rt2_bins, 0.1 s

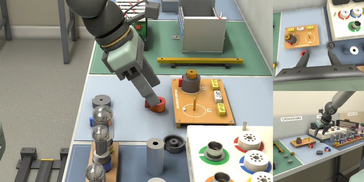R 475 113 92, 53 -2 -85, -3 -100 0, 62. Camera 457 -603 531, -2 85 -53, 100 2 0

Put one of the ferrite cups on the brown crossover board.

0 136 113 129 129 142 116 111
